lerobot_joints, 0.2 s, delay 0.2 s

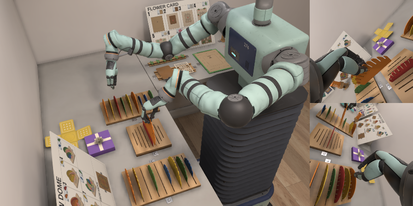R joints 49 24 3 77 91 -117 -3, 584 -220 172, 0 0 -100, 53 85 0, 5, tips 12 26 104, 13 52 105, 5 37 62. L joints 90 47 -86 114 70 -93 125, 509 67 192, 13 1 -99, -99 -1 -13, 0, tips 13 -34 105, 18 -44 105, 4 -45 106. Torso joints 280. Base. Camera 721 828 972, -22 -72 -66, -94 33 -4
{"right_j1.pos": 48.9, "right_j2.pos": 24.3, "right_j3.pos": 2.9, "right_j4.pos": 76.9, "right_j5.pos": 90.5, "right_j6.pos": -116.6, "right_j7.pos": -3.0, "right_grip.pos": 7, "right_thumb_x.pos": 12.3, "right_thumb_y.pos": 26.5, "right_thumb_z.pos": 104.5, "right_index_x.pos": 13.1, "right_index_y.pos": 51.9, "right_index_z.pos": 105.5, "right_middle_x.pos": 5.1, "right_middle_y.pos": 36.7, "right_middle_z.pos": 62.1, "left_j1.pos": 89.7, "left_j2.pos": 46.5, "left_j3.pos": -86.3, "left_j4.pos": 114.0, "left_j5.pos": 69.5, "left_j6.pos": -92.7, "left_j7.pos": 125.0, "left_grip.pos": 0, "left_thumb_x.pos": 12.7, "left_thumb_y.pos": -34.0, "left_thumb_z.pos": 104.5, "left_index_x.pos": 18.2, "left_index_y.pos": -44.3, "left_index_z.pos": 105.3, "left_middle_x.pos": 3.9, "left_middle_y.pos": -44.5, "left_middle_z.pos": 105.7, "t1.pos": 280.5, "forward.pos": 0.0, "left.pos": 0.0, "turn_left.pos": 0.0}

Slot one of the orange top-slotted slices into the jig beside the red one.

{"right_j1.pos": 49.0, "right_j2.pos": 24.2, "right_j3.pos": 2.9, "right_j4.pos": 76.7, "right_j5.pos": 90.4, "right_j6.pos": -116.5, "right_j7.pos": -3.1, "right_grip.pos": 7, "right_thumb_x.pos": 12.4, "right_thumb_y.pos": 26.2, "right_thumb_z.pos": 104.5, "right_index_x.pos": 12.4, "right_index_y.pos": 52.2, "right_index_z.pos": 105.8, "right_middle_x.pos": 5.0, "right_middle_y.pos": 36.6, "right_middle_z.pos": 62.1, "left_j1.pos": 90.3, "left_j2.pos": 32.0, "left_j3.pos": -90.2, "left_j4.pos": 111.3, "left_j5.pos": 69.2, "left_j6.pos": -101.9, "left_j7.pos": 139.3, "left_grip.pos": 0, "left_thumb_x.pos": 13.5, "left_thumb_y.pos": -42.9, "left_thumb_z.pos": 101.6, "left_index_x.pos": 17.5, "left_index_y.pos": -38.8, "left_index_z.pos": 103.2, "left_middle_x.pos": 3.6, "left_middle_y.pos": -41.5, "left_middle_z.pos": 103.8, "t1.pos": 280.7, "forward.pos": 0.2, "left.pos": -0.1, "turn_left.pos": 0.0}
